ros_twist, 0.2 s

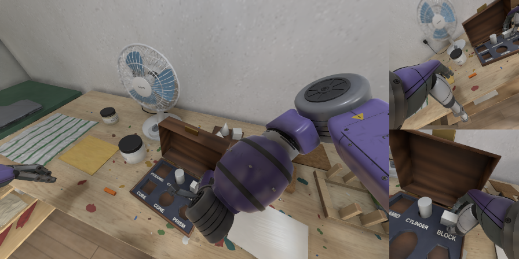R 364 -16 190, 18 28 -94, 85 -53 0, 30, tips 15 24 125, 23 70 126, 6 69 125, -10 40 66. L 272 389 325, 0 0 -100, -96 29 0, 96, tips 15 12 123, 21 -106 124, 4 -106 125, -13 -107 122. Base. Head 0 43. Camera 142 0 671, 73 0 -68, 0 -100 0

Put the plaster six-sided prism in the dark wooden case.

right_twist: {linear: {x: -0.005, y: 0.004, z: 0.064}, angular: {x: 0.00, y: 0.00, z: 0.00}}
right_gripper: {position: 0.030}
right_thumb: {thumb_x: 0.000, thumb_y: 0.000, thumb_z: 0.000}
right_index: {index_x: 0.000, index_y: 0.000, index_z: 0.000}
right_middle: {middle_x: 0.000, middle_y: 0.000, middle_z: 0.000}
right_ring: {ring_x: 0.000, ring_y: 0.000, ring_z: 0.000}
left_twist: {linear: {x: 0.000, y: 0.000, z: 0.000}, angular: {x: 0.00, y: 0.00, z: 0.00}}
left_gripper: {position: 0.096}
left_thumb: {thumb_x: 0.000, thumb_y: 0.000, thumb_z: 0.000}
left_index: {index_x: 0.000, index_y: 0.000, index_z: 0.000}
left_middle: {middle_x: 0.000, middle_y: 0.000, middle_z: 0.000}
left_ring: {ring_x: 0.000, ring_y: 0.000, ring_z: 0.000}
cmd_vel: {linear: {x: 0.000, y: 0.000}, angular: {z: 0.00}}
head: {pan: 0.00, tilt: 0.00}
